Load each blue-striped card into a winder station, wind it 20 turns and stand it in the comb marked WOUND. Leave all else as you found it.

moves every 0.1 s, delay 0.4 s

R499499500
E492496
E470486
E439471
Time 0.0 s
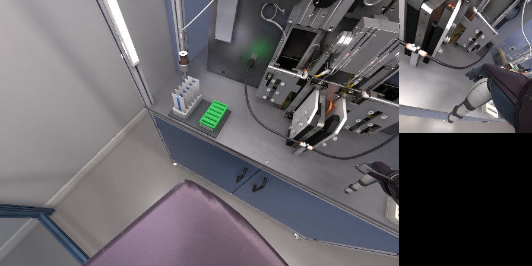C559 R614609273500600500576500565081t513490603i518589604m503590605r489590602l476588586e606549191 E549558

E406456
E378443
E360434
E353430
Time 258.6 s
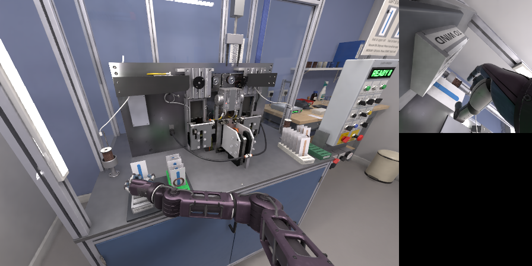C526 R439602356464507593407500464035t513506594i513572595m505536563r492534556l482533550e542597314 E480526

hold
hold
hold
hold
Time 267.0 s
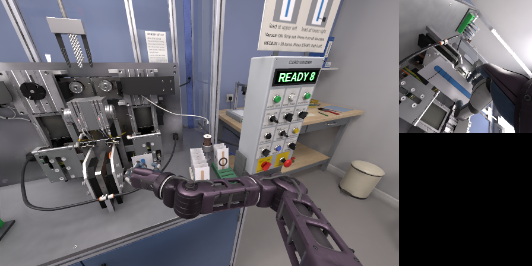C526 R455574337465500594406500465031t513509594i513569594m505537553r491535547l482535543e556582316 E480526

R493501521501500500500
R490501535502500500500
R489502544502500500500
R488506548502500500500
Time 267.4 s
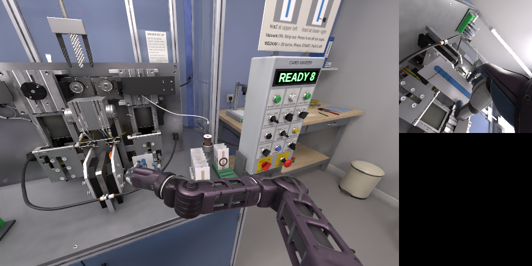C526 R455575338465500594406500465031t513509594i513569594m505537553r491535547l482535543e556582316 E480526

R487512547
R487521544501500500500
R487527540
R488528535
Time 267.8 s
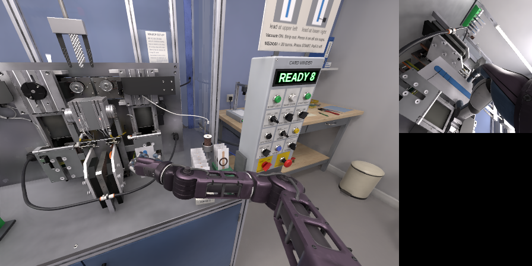C526 R451576354465498594406501465031t513509594i513569594m505537553r491535547l482535543e553582317 E480526

R489525530
R490518525
R490511522
R491506520
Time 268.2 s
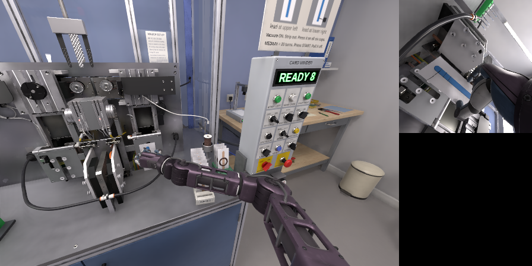C526 R446585371465497594406501465031t513509594i513569594m505537553r491535547l482535543e546587317 E480526

R492503518
R495501510
R497500503
R499499499
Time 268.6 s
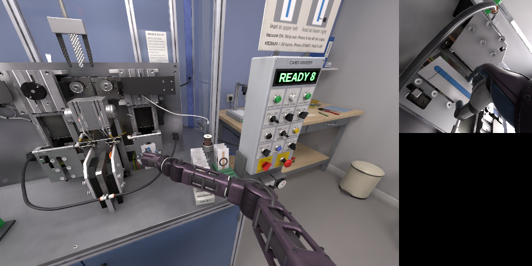C526 R442591381465497594406501465031t513509594i513569594m505537553r491535547l482535543e538590317 E480526

hold
hold
hold
hold
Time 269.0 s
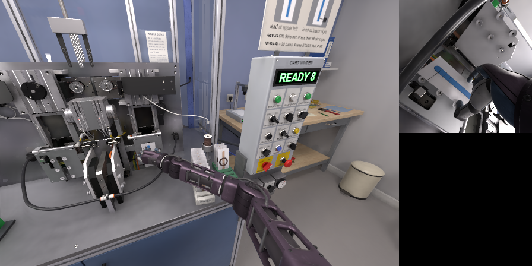C526 R441591384465497594406501465031t513509594i513569594m505537553r491535547l482535543e535589317 E480526

R497499505501500501500
R495499511
R494500513501501501500
R495499512501501500500
R496499509
R497498506
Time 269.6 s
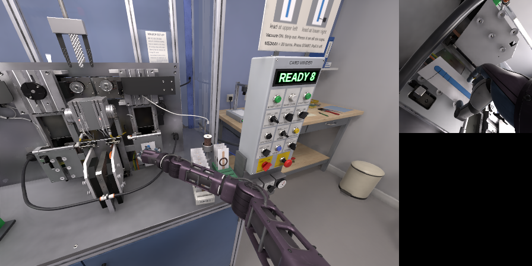C526 R440591387465496594406500465031t513509594i513569594m505537553r491535547l482535543e532590317 E480526

R497499505
R497500504
hold
hold
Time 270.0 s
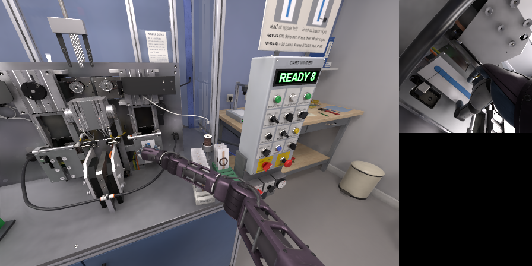C526 R439591391466496594406501466031t513509594i513569594m505537553r491535547l482535543e528589317 E480526

hold
Rt500503500i500498500r500501500
Rt500500501i500501501m500499504r500500503l501498502
Rt500496502i500505502m500500505r500498507l500499504
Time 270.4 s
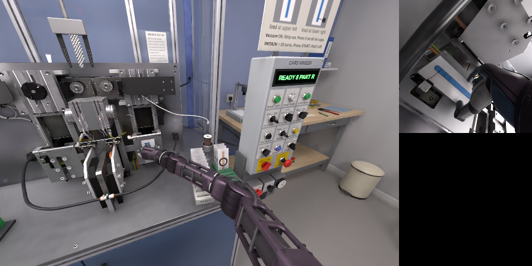C526 R438591392466496594406501466031t513509594i513568594m505537553r491535547l482535543e526589317 E480526

R499499501t500495503i500506503m500498507r500499505l500499504
Rt500495502i500506502m500500506l500499503
Rt500495502i500502501r500500502l500500501
R502500499t499495502r500499502l500500501
R505500491t499494502r500500502l500500501
R507499484
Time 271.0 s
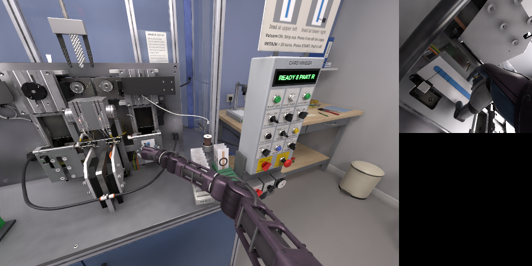C526 R438591392466496594406501466035t513507595i513574597m505536559r491534553l482534547e526589317 E480526

R508497477499499500500t500500499r500500501l500500501
R511492470498499500500t500502499l501500501
R516486463497499499500
R524479461497499499500
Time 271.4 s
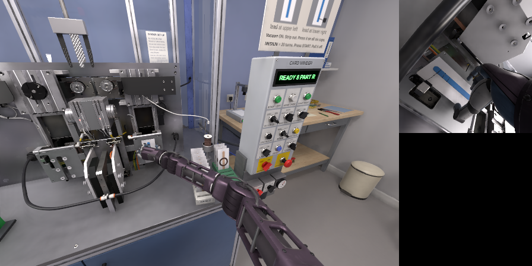C526 R439591390466496594406501466041t513502597i513575597m505537562r492534555l482533548e531590316 E480526

R531472464l500500501
R535467469499500500500
R538464473
R541466476500502500500
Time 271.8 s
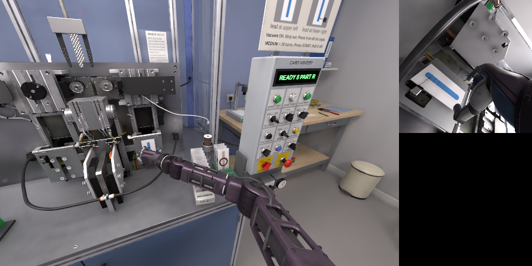C526 R445588377466499594406500466039t513504597i513575597m505537562r492534556l482533549e545586317 E480526

R544467480500503500500e543471487
R547470483500504500500
R549472486500505500500
R551473488500506500500
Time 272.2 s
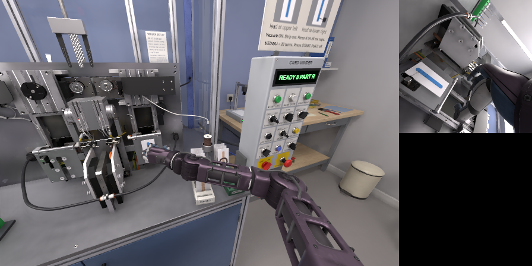C526 R459575366466500594406500466039t513504597i513575597m505537562r492534556l482533550e562576315 E480526

R551473489500506500500
R551474490500506500500
R552474489500506500500
R552474489500506500500
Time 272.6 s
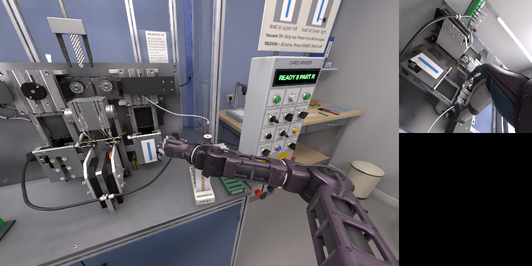C526 R479564360472500596404500472039t513504597i513575597m505537562r492534556l482533550e579567307 E480526

R552474489500507500500
R551475490500507500500
R551475490500506500500
R551475491500506500500
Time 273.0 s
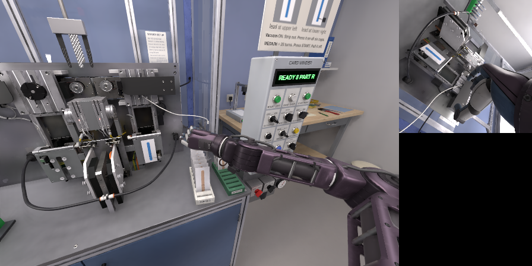C526 R500554356480500598402500480039t513504597i513575597m505537562r492534556l482533550e594561293 E480526

R551477492500507500500
R552479495500507500500
R552483499500507499500
R552485503500507500500e509508476
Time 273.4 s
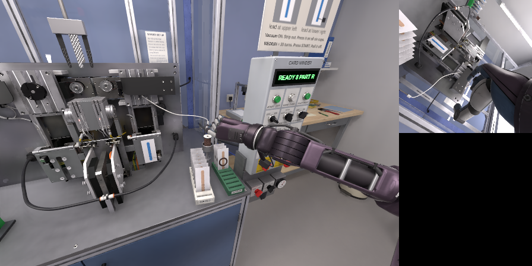C526 R521544352488500599401500488039t513504597i513575597m505537562r492534556l482533550e604561278 E480526

R553488506500507500500e505509479
R554491510500508500500e504509484
R553494513500508500500
R553496515500508500500
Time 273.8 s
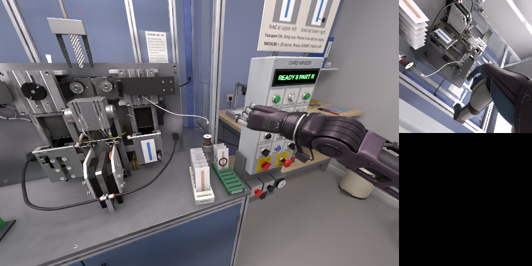C526 R543536351498500600400500498039t513504597i513575597m505537562r492534556l482533550e609564266 E480526

R554497516500508499500
R554497517500508499500
R554497517500509500500
R554497517500509500500
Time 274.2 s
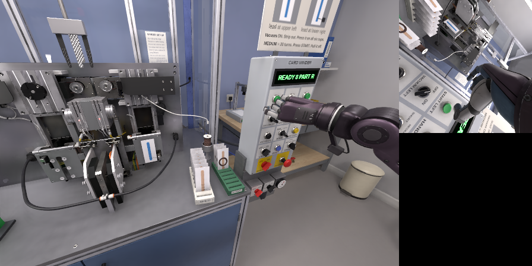C526 R565532355508500600400499508039t513504597i513575597m505537562r492534556l482533550e610566261 E480526

R555497517500509500500
R550497518501508500500
R541498519500506500500
R528498522500504499500
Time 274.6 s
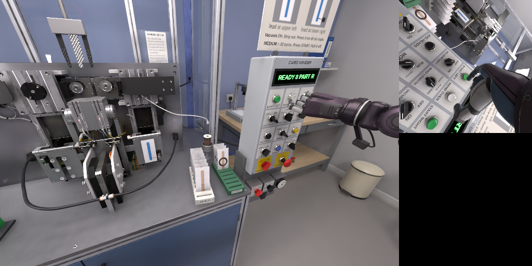C526 R585532361517501599401500517039t513504597i513575597m505537562r492534556l482533550e610566261 E480526

R517499527500503499500
R509499527
R502500521
R498500514
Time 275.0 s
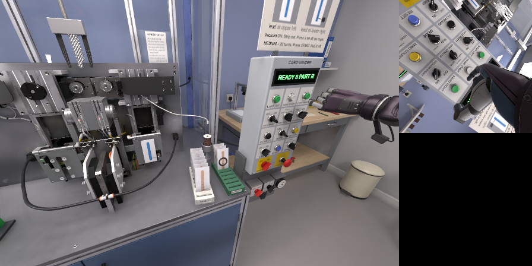C526 R607531369527500596404500527039t513504597i513575597m505537562r492534556l482533550e608564268 E480526

R495499510
R495499507
hold
R498500502
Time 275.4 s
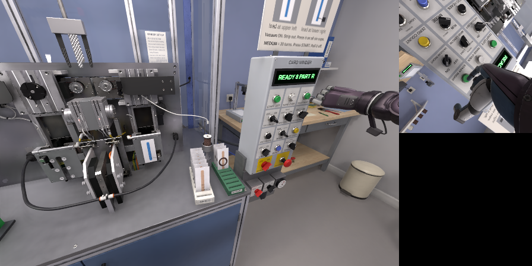C526 R611531378529500596404500529039t513504597i513575597m505537562r492534556l482533550e605560275 E480526

hold
Ri499502500
R498500501t500502497i499499497
R500499493t500506500i500495500r500500499
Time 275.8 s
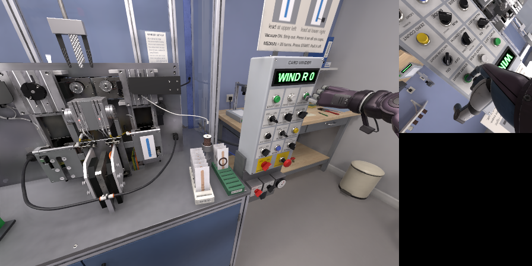C526 R610530381529500596404500529039t513504597i513573597m505537562r492534556l482533550e605560277 E480526

R502499483t501515499i502486498m500500498r500500498l500500498
R495499471t500500499i500501499m500500501r500501500l501500500
R484498463500499500500m500500501r500500501
R467497466500496500500r500500501l500500501
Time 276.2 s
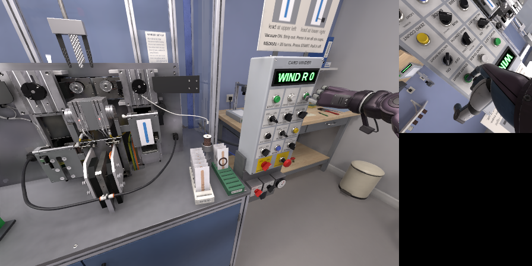C526 R610531380529500596404500529037t513505595i512572595m505537562r492534556l482533550e605560276 E480526

R453496473500494500500
R444496480500492500500
R441495483500491500500
R440495483500491500500
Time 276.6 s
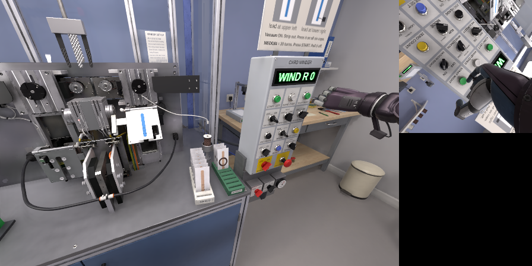C526 R607530369529500596404500529033t513508594i513571595m505537563r492534555l483533550e609564265 E480526

R441495483500491500500
R440495483500491500500
R441495483499491500500
R441497484500491500500
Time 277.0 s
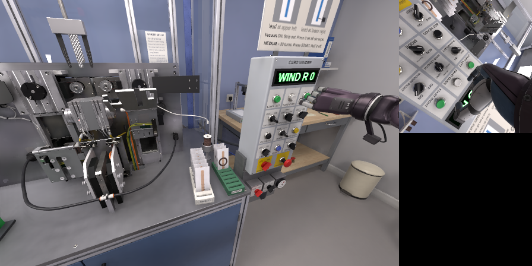C526 R589529362520500598402500520036t513506594i512572594m505537563r492534556l482533550e610565261 E480526

R442500486500492500500
R443504489500492500500
R443509491500492500500
R444514494500492500500
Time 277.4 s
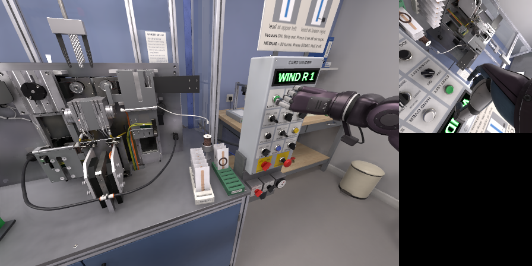C526 R562527354507500600400500507036t513506594i512572594m505537563r492534556l482533550e609563264 E480526

R445519497500493500500
R445524500500493500500
R446527502500493500500
R447530503500493500500
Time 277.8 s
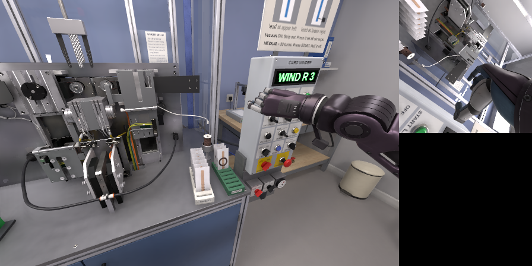C526 R540529350497500600400500497036t513506594i512572594m505537563r492534556l482533550e607561272 E480526

R448530504500494500500e480496530
R447531504500494500500e477495532
R447529503500494500500
R447531503500494500500
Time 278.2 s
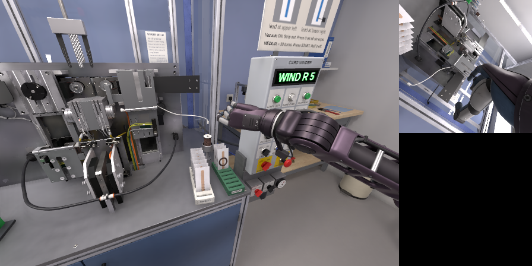C526 R518539350488500599401500488036t513506594i512572594m505537563r492534556l482533550e601561284 E480526

R447531504500494500500
R448530504500493500500
R448530504500493500500
R449530503500494500500
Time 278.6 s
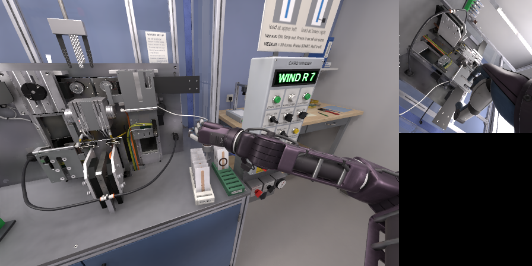C526 R497551352480500598402500480036t513506594i512572594m505537563r492534556l482533550e590561298 E480526

R451528503501495500500
R460523502501495500500
R471517501
R484509499500498500500
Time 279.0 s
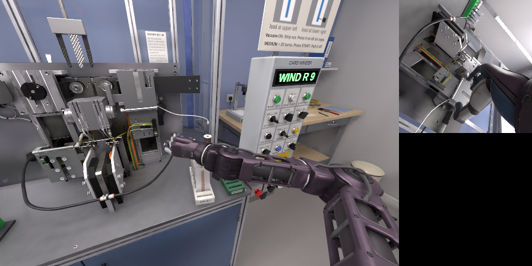C526 R476564353471500596404499471036t513506594i512572594m505537563r492534556l482533550e574569310 E480526

hold
hold
hold
R499499499
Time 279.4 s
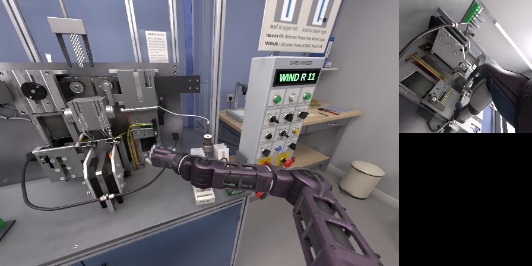C526 R462572354466500594406500466036t513506594i512572594m505537563r492534556l482533550e564576315 E480526

hold
hold
hold
hold
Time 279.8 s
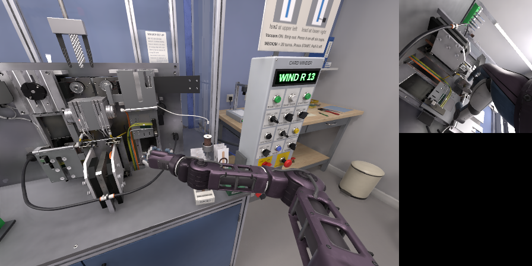C526 R461573354465500594406499465036t513506594i512572594m505537563r492534556l482533550e564576315 E480526

hold
hold
hold
hold
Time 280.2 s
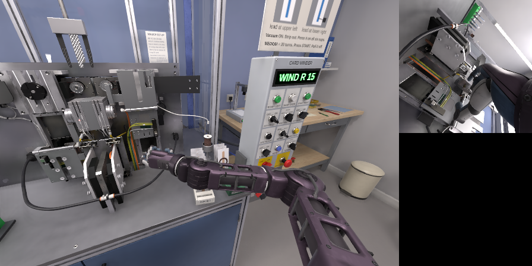C526 R461573354465500594406499465036t513506594i512572594m505537563r492534556l482533550e564576315 E480526

hold
hold
hold
hold
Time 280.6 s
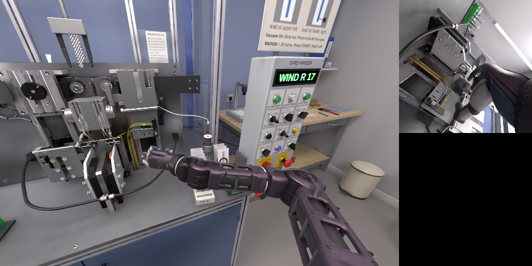C526 R461573354465500594406499465036t513506594i512572594m505537563r492534556l482533550e564576315 E480526

hold
hold
hold
hold
